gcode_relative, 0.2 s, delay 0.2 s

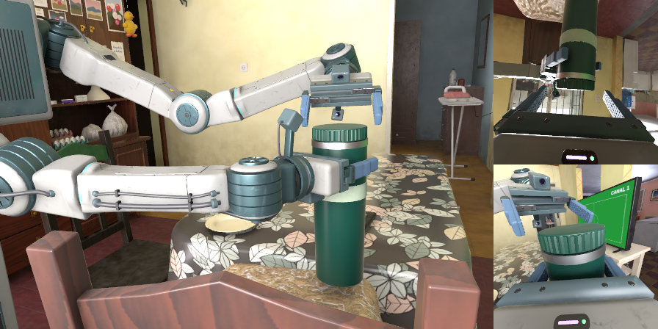R 828 152 311, 43 90 -1, 90 -43 0, 85. L 815 170 384, 15 -88 -45, 99 16 1, 110. Camera 927 -467 454, -41 89 -22, 91 41 -6

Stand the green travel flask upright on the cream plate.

T1 G91 G1 X0.0 Y0.0 Z0.0 A0.0 B0.0 C0.0 S74.7
T2 G91 G1 X2.0 Y-11.0 Z-5.8 A-0.4 B0.0 C0.1 S109.9
